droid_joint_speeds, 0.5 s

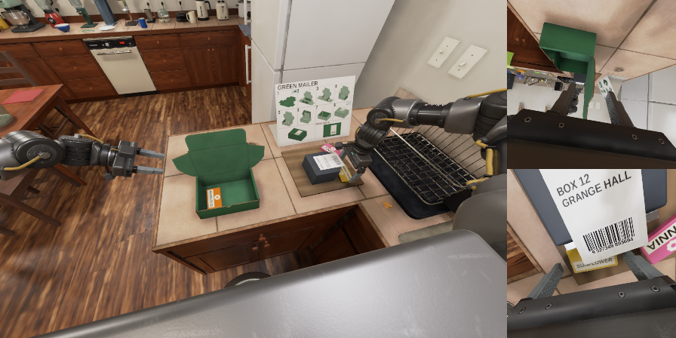R joints 97 59 -125 88 -61 5 36, 488 -513 53, 0 1 -100, 99 -12 0, 110. L joints 86 55 -102 92 -31 38 51, 560 226 191, 5 -85 -53, 100 1 7, 56. Torso joints 870. Head -12 52. Camera 124 -15 644, 60 -13 -79, -21 -98 0

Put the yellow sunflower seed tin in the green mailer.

[-0.14, -0.03, 0.00, -0.08, 0.11, -0.02, -0.04, 0.00, 0.00, 0.00, 0.00, 0.00, 0.00, 0.00, 0.00, 0.49, 0.000, 0.00, 0.00]
